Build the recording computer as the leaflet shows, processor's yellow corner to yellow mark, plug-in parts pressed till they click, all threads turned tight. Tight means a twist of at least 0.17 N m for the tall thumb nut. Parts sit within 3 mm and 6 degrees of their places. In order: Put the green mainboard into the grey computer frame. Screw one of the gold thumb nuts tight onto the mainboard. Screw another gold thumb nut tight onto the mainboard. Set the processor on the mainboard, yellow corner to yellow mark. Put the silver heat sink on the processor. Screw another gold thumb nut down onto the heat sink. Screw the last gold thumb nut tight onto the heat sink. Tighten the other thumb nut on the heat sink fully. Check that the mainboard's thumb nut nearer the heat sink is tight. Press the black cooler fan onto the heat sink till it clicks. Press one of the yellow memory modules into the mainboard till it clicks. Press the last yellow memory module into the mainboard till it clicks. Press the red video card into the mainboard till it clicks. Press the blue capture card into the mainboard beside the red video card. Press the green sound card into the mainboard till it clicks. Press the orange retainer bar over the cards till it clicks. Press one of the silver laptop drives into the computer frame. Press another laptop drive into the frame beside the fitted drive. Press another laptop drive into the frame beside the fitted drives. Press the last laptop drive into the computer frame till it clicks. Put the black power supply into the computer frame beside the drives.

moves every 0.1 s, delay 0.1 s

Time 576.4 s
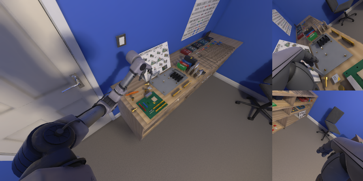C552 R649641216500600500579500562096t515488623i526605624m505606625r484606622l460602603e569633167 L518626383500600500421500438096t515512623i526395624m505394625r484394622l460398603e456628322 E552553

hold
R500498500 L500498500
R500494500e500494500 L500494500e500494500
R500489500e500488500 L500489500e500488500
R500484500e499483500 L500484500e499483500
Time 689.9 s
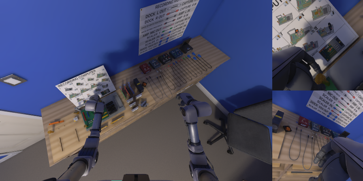C566 R588670306500600500499500600031t515523624i523570625m505570626r487570622l467570609e588649206 L415714323499600499528500404009t515470624i522437625m505456564r488458556l473461552e436652221 E500566

L499501501500556499500
L499500501500555499500
L499500501499558499500
L499500501499559499500
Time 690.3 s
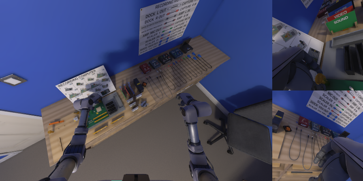C566 R588670306500600500499500600031t515523624i523570625m505570626r487570622l467570609e588649206 L415714323499600500459499409009t515470624i522437625m505455563r488457556l472460551e421647227 E500566

L499500501499554499500
L499500501499547499500
L499500500499541499500t501488497
L500499500499531499500t500494499i499507498
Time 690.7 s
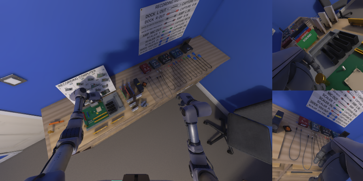C566 R588670306500600500499500600031t515523624i523570625m505570626r487570622l467570609e587649206 L415714323499600501404499473009t515470624i522437625m505455563r488457556l472460551e419637250 E500566

Lt500501500i500501500
L499500500499494500500i500499500
L498500500499475501500t500501500
L498500499500464500500t500501500
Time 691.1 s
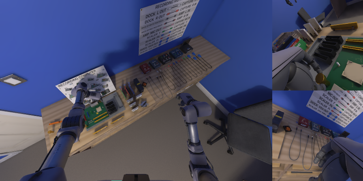C566 R588670306500600500499500600031t515523624i523570625m505570626r487570622l467570609e587649206 L415714324500600500400500495011t515471624i522435626m505455563r488457556l472460551e421631261 E500566

L498500499500456500500t500502500i500500499
L498500499500447500500t500503500i500498500
L499500498501442500500
L500500498502441500500i500499500
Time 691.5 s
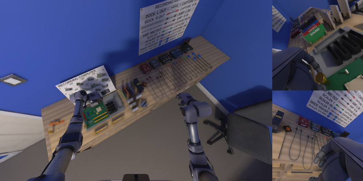C566 R588670306500600500499500600031t515523624i523570625m505570626r487570622l467570609e588649206 L414714323499600499422498438014t515473624i522432626m505455563r488457556l472460551e418643238 E500566

L500500499502443500500
L500500499501443500500
L501500499501444500500t500501500m500501505r500502504l500501504
L502500499501443501500m500502507r500503506
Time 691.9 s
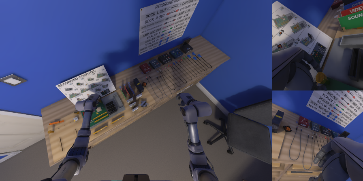C566 R588670306500600500499500600031t515523624i523570625m505570626r487570622l467570609e588649206 L414714322500600499492499400016t515474624i522431626m505455563r488457556l472460551e428650222 E500566

L502500499501443502500m500502507r500502508l500501505
L502500500500442502500m500500506l500501504
L502500501500439501500r500500504l500501504
L502500501500438501500m500499503
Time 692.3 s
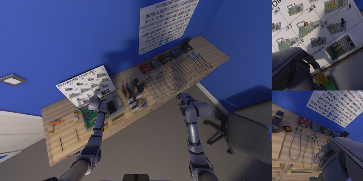C566 R588670306500600500499500600031t515523624i523570625m505570626r487570622l467570609e587649206 L415714322501600499568499426015t515475624i522431626m505457571r489460564l473462557e444652224 E500566

L502499500500437502500i500501500
L502499501499438502500t500496500i500505500r500500501
L502499501499440501500
L501498501499460501500i500505500
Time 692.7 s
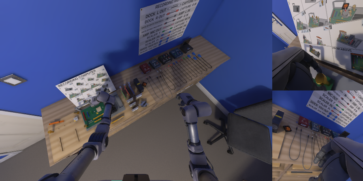C566 R588670306500600500499500600031t515523624i523570625m505570626r487570622l467570609e587649206 L415714322501600501600499506015t515474624i522433626m505456574r489460566l473462559e452646244 E500566

L500498500498486501500t500501500i499505500
L500500498498519500500t501496499i500505498r500500499
L499501499499545500500t501490498i499508497m500500497r500500497l500500498
L499502498500558500500t501485496i499512495
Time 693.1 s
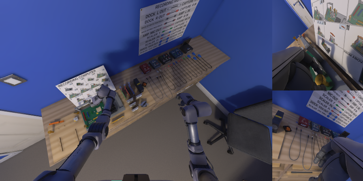C566 R588670306500600500499500600031t515523624i523570625m505570626r487570622l467570609e587649206 L415714322500600500593500536012t515473624i522437626m505456574r489460566l473462559e452642252 E500566

L498501499500561500500m500500497r500500497l500500497
L498501499500562500500i499513496m500500497r500500497
L497500499500562500500m500500497r500500497l500500498
L498500499500559500500m500500497r500500497l500500498
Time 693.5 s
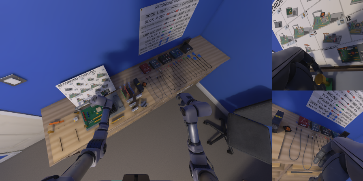C566 R588670306500600500499500600031t515523624i523570625m505570626r487570622l467570609e588649206 L415714322500600499590500456009t515471624i522438625m505456571r489460563l473462557e448651229 E500566

L497501499501557500500
L497501500501556499500m500500497r500499497l500499498
L497501500500554499500
L498501500500555499500m500500497l500499498
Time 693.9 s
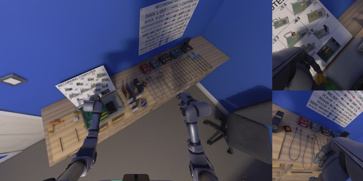C566 R588670306500600500499500600031t515523624i523570625m505570626r487570622l467570609e588649206 L415714323499600500518500402009t515471624i522437625m505456567r489460559l473462554e434652220 E500566

L498501500500556500500m500500497r500499499l500499498
L498501501499556500500
L498501501499559499500
L498500501499558499500t500488497m500499499r500499499l500499499
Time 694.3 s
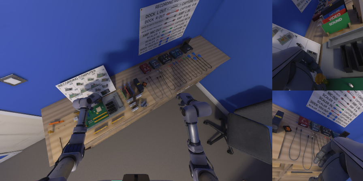C566 R588670306500600500499500600031t515523624i523570625m505570626r487570622l467570609e587649206 L415714323498600500441499419009t516470624i522437625m505456563r488459557l472461552e420646229 E500566

L498500501499551499500
L499500501499542499500
L499500501499536499500t499492498i499511497
L500500501499525500500t500497499i500504499
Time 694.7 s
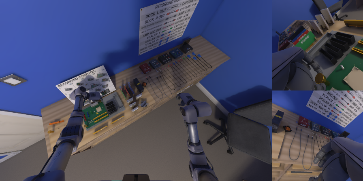C566 R588670306500600500499500600031t515523624i523570625m505570626r487570622l467570609e587649206 L415714323500600500402500478009t516470624i522436626m505455562r488458556l472460551e419636253 E500566

Lt500501500i500501500
L499500499i500500499
L499498499t500501500i500500499
L499490499500500500500t500501500i500500499
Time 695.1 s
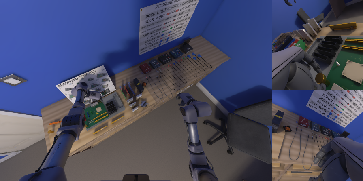C566 R588670306500600500499500600031t515523624i523570625m505570626r487570622l467570609e587649206 L415714324500600500400500500011t516471624i522434626m505455562r488458556l472460551e422629264 E500566

L500483500t500503500i500498500
L500486500t500504500i500497500
Lt500503500i500497500m500501503r500501502l500501502
Lt500502500m500501507r500501505l501502505
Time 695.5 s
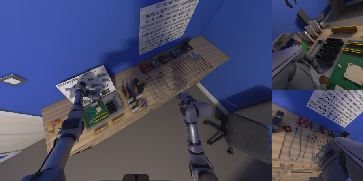C566 R588670306500600500499500600031t515523624i523570625m505570626r487570622l467570609e588649206 L415709324499600500400499500014t516473624i522433625m505455562r488458556l472460551e420632259 E500566

L500500500m500501508r500503506l501503506
L500500500t500501501m500500505r500501504l500500503
Lt499505502i500494502m500500506r500500502
Lt499515502i502483502m500500521r500499501l500499500
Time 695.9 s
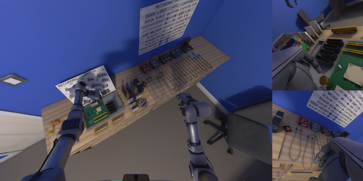C566 R588670306500600500499500600031t515523624i523570625m505570626r487570622l467570609e588649206 L415709323500600500400500500017t515476624i522431625m505457570r489460562l473462556e420632259 E500566

Lt500527500i502475501m500474546r500500502l500501501
Lt500530498i503472498m500448548r500500503l500501503
Lt500522497i502481497m500448531r500501503l500501503
Lm500464508
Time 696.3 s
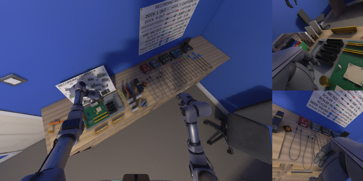C566 R588670306500600500499500600031t515523624i523570625m505570626r487570622l467570609e588649206 L415709323500600500400500500067t515501625i525404627m505434617r489460564l473462557e420632259 E500566

Li500497499m500481500r500500501
hold
hold
hold
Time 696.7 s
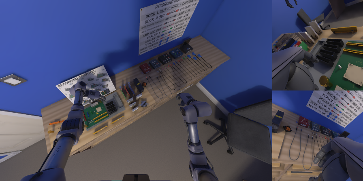C566 R588670306500600500499500600031t515523624i523570625m505570626r487570622l467570609e588649206 L415709323500600500400500500096t515512623i526395624m505395626r489460566l473462559e420632259 E500566

hold
hold
L500501499500480500500t500494501i500505501m500502499
L500501497500460500500t500491501i499508501m500505500
L500501493500452500500t500489501i499510501m500508500
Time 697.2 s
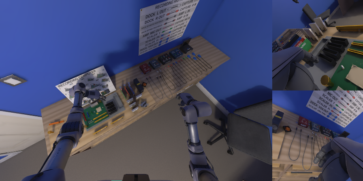C566 R588670307500600500499500600031t515523624i523570625m505570626r487570622l467570609e588649206 L415709324499600500402499481096t515509624i526398625m505395625r489460566l473462559e419634255 E500566

L501500498501452499500t500489500i499510500m500510500
L501500500501450499500t500489500i499510500m500511500
L501500499501450500500t500489500i499510500m500511500
L501500500501450500500t500489500i499510500m500511500
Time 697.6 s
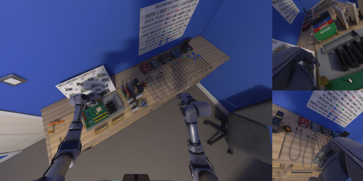C566 R588670306500600500499500600031t515523624i523570625m505570626r487570622l467570609e588649206 L415709323500600499430499428073t515496624i524410626m505406625r489460566l473462559e417644231 E500566

L501500501501450500500t500489500i499511500m500511500
L500500500501451501500t500489500i499511500m500511500
L501500500501450501500t500491500i499510500m500511500
L501500500500451501500t500498500i500505500m500507500
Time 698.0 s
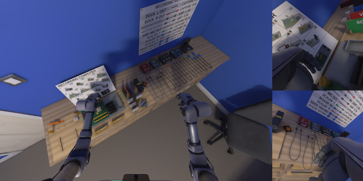C566 R588670306500600500499500600031t515523624i523570625m505570626r487570622l467570609e588649206 L415709322501600499503499400043t515481624i523425626m505422625r489460566l473462559e428650220 E500566

L501500501500450501500t500498500i500503500m500505500
L501500501500450502500i500502500m500501500
L501501500500450502500t501494499i500505499m500503499r500500498l500500499
L500503501500451502500t500499500i500501500m500502500r500501500l500500501
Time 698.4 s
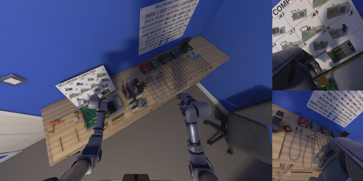C566 R588670306500600500499500600031t515523624i523570625m505570626r487570622l467570609e587649206 L416709322501600500568499427034t515478624i523430626m505428625r489460566l473462559e443652223 E500566

L500505501500451501500t500497500i500501500m500502500r500500501l500500501
L500507501500451501500t500501500i500498500r500500501
L500507501499451501500t500501500
L500507501499450501500
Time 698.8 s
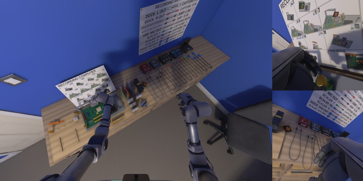C566 R588670306500600500499500600031t515523624i523570625m505570626r487570622l467570609e587649206 L416711323501600501598499479030t515475624i522431625m505430625r489460566l473462560e451649237 E500566

L500506501499454501500
L500504499499470501500
hold
L500500498499498500500
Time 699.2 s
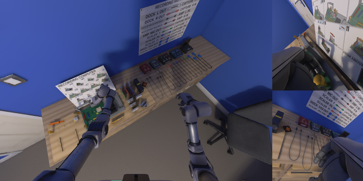C566 R588670306500600500499500600031t515523624i523570625m505570626r487570622l467570609e587649206 L416714323500600501591500540032t515477624i523430625m505430625r489460566l473462560e452640256 E500566

hold
Lt500499500i500501500m500501500
Lt500496500i500504500m500505500
L501500501
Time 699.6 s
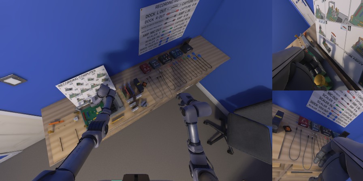C566 R588670306500600500499500600031t515523624i523570625m505570626r487570622l467570609e588649206 L415714323500600500591500541031t515477624i523430625m505430625r489460566l473462560e452639257 E500566

L501500501500501500500t500496500i500504500m500505500
Lt500496500i500504500m500505500
L500500500i500504500m500505500
L500500501500502500500t500497500i500504500m500501500
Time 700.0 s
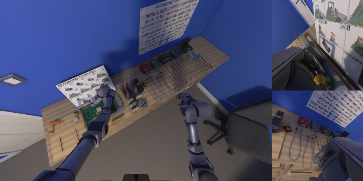C566 R588670306500600500499500600031t515523624i523570625m505570626r487570622l467570609e588649206 L416714323500600500592500540020t515471624i522435625m505436625r489460566l473462560e452639257 E500566

L500500500500511500500t501493498i500503499m500504498l500500499
L501500500500520500500t503477492i499511496m500511495r500500497l500500497
L501500499500526500500t505464483i499518493m500519491
L500500500500527500500t503465484m500518491r500500497l500500497
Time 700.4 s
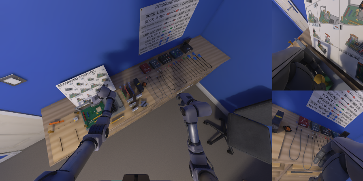C566 R588670306500600500499500600031t515523624i523570625m505570626r487570622l467570609e588649206 L416714323500600500597500526017t516469624i522437625m505437625r489460565l473462559e452642252 E500566

L499500500500528500500t503463481i498520492m500519490r500500497l500500498
L499500500500527500500r500500497l500500498
L499500500501527500500t502464481r500500497l500500498
L499500500501527500500r500499497l500500498
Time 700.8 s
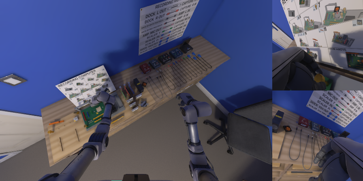C566 R588670306500600500499500600031t515523624i523570625m505570626r487570622l467570609e588649206 L416714323500600499598500482015t517468623i522437625m505438625r489460561l473462555e452648241 E500566

L499500500500527500500
L499500501500527500500t501464482r500499498l500499498
L499500501500527499500
L499499501501527499500r500499498l500499498
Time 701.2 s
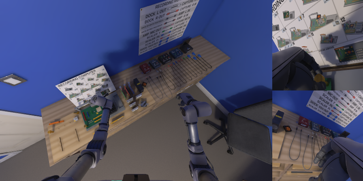C566 R588670306500600500499500600031t515523624i523570625m505570626r487570622l467570609e588649206 L416714323499600499584500446015t518468623i522437625m505439625r488459558l473462553e449651231 E500566

L499500501501527499500
L499500501500526500500
L500499501500520500500t499464482r500499499l500499499
L500499501501514499500
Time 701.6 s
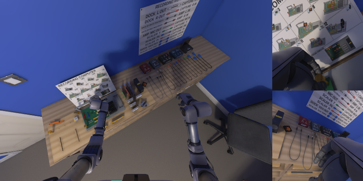C566 R588670306500600500499500600031t515523624i523570625m505570626r487570622l467570609e588649206 L416714323499600499558500419015t520468623i522437625m505440624r488458556l473461551e444652224 E500566

L500500501501510499500
L500500501500510500500t497464482m500516492l500499500
L501499502500510500500
L500500500500496500500
